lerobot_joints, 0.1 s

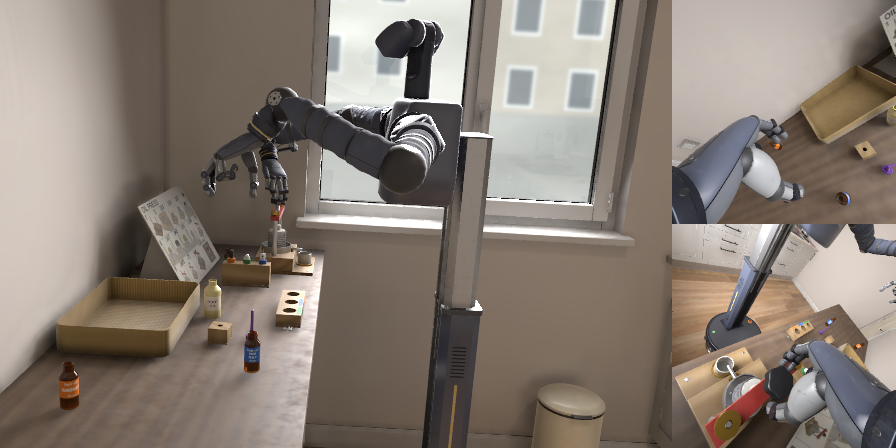R joints 90 70 -108 71 129 -90 -120, 442 -459 241, 1 0 -100, -42 91 0, 57, tips 15 11 124, 23 82 125, 6 83 125, -10 40 66, -22 39 59. L joints 58 79 -39 119 72 -79 36, 490 371 413, 0 0 -100, -100 0 0, 73, tips 15 -3 125, 24 -91 126, 7 -91 125, -10 -40 66, -22 -39 59. Torso joints 891. Base. Camera 298 1838 682, -3 -98 -22, -100 1 6
{"right_j1.pos": 90.1, "right_j2.pos": 70.1, "right_j3.pos": -108.0, "right_j4.pos": 71.2, "right_j5.pos": 129.3, "right_j6.pos": -90.1, "right_j7.pos": -120.2, "right_grip.pos": 59, "right_thumb_x.pos": 15.3, "right_thumb_y.pos": 10.7, "right_thumb_z.pos": 124.2, "right_index_x.pos": 23.4, "right_index_y.pos": 82.3, "right_index_z.pos": 125.0, "right_middle_x.pos": 6.1, "right_middle_y.pos": 82.5, "right_middle_z.pos": 125.2, "right_ring_x.pos": -9.6, "right_ring_y.pos": 40.2, "right_ring_z.pos": 65.7, "right_little_x.pos": -21.6, "right_little_y.pos": 39.1, "right_little_z.pos": 59.2, "left_j1.pos": 57.6, "left_j2.pos": 79.3, "left_j3.pos": -39.3, "left_j4.pos": 118.6, "left_j5.pos": 72.1, "left_j6.pos": -79.2, "left_j7.pos": 35.7, "left_grip.pos": 76, "left_thumb_x.pos": 15.0, "left_thumb_y.pos": -2.8, "left_thumb_z.pos": 124.7, "left_index_x.pos": 24.0, "left_index_y.pos": -90.6, "left_index_z.pos": 125.6, "left_middle_x.pos": 6.6, "left_middle_y.pos": -90.7, "left_middle_z.pos": 125.3, "left_ring_x.pos": -9.8, "left_ring_y.pos": -40.1, "left_ring_z.pos": 66.0, "left_little_x.pos": -21.5, "left_little_y.pos": -38.8, "left_little_z.pos": 59.5, "t1.pos": 890.7, "forward.pos": 0.0, "left.pos": 0.0, "turn_left.pos": 0.0}

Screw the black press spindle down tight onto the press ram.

{"right_j1.pos": 91.2, "right_j2.pos": 63.1, "right_j3.pos": -110.2, "right_j4.pos": 68.6, "right_j5.pos": 121.3, "right_j6.pos": -101.1, "right_j7.pos": -140.9, "right_grip.pos": 56, "right_thumb_x.pos": 15.3, "right_thumb_y.pos": 12.7, "right_thumb_z.pos": 124.2, "right_index_x.pos": 23.4, "right_index_y.pos": 80.3, "right_index_z.pos": 125.0, "right_middle_x.pos": 6.1, "right_middle_y.pos": 80.5, "right_middle_z.pos": 125.2, "right_ring_x.pos": -9.7, "right_ring_y.pos": 40.2, "right_ring_z.pos": 65.3, "right_little_x.pos": -21.7, "right_little_y.pos": 38.8, "right_little_z.pos": 58.6, "left_j1.pos": 57.8, "left_j2.pos": 79.3, "left_j3.pos": -39.2, "left_j4.pos": 118.5, "left_j5.pos": 72.2, "left_j6.pos": -79.4, "left_j7.pos": 35.6, "left_grip.pos": 77, "left_thumb_x.pos": 15.1, "left_thumb_y.pos": -2.2, "left_thumb_z.pos": 124.7, "left_index_x.pos": 24.0, "left_index_y.pos": -90.8, "left_index_z.pos": 125.6, "left_middle_x.pos": 6.6, "left_middle_y.pos": -90.8, "left_middle_z.pos": 125.3, "left_ring_x.pos": -9.9, "left_ring_y.pos": -40.1, "left_ring_z.pos": 65.7, "left_little_x.pos": -21.3, "left_little_y.pos": -38.7, "left_little_z.pos": 59.5, "t1.pos": 889.9, "forward.pos": -0.1, "left.pos": 0.0, "turn_left.pos": 0.0}
